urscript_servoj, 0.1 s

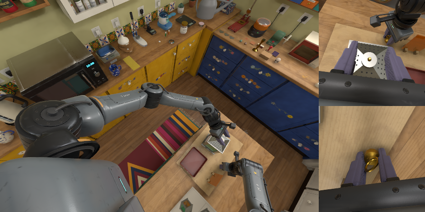R joints 58 9 -117 27 -47 10 -102, 539 -235 28, 0 0 -100, 67 -74 0, 27. L joints 54 13 -76 55 -38 7 -140, 590 -78 216, 18 -74 -64, -97 -24 0, 52. Torso joints 785. Base. Camera 195 50 956, 25 35 -90, 81 -58 0
servoj([1.0202, 0.1564, -2.0497, 0.4776, -0.8205, 0.1780, -1.7785]) # right
rq_move(183) # right
servoj([0.9496, 0.2218, -1.3319, 0.9653, -0.6579, 0.1253, -2.4478]) # left
rq_move(114) # left
set_torso([0.785])
set_base([0.000, 0.000, 0.0000])

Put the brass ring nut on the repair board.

servoj([1.0208, 0.1571, -2.0495, 0.4795, -0.8211, 0.1778, -1.7788]) # right
rq_move(131) # right
servoj([0.9379, 0.2028, -1.3472, 0.9133, -0.6367, 0.1538, -2.4711]) # left
